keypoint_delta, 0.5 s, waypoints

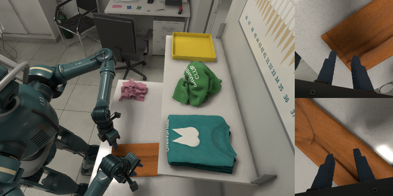R -46 809 238, 37 90 21, -59 40 -70, 34. L -169 829 358, 13 96 -25, 71 -26 -65, 27. Base. Camera 1813, 0 78 62, 100 0 0

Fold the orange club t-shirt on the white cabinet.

R455508483462512515427497555 L514511526494495484463487453 B500500500
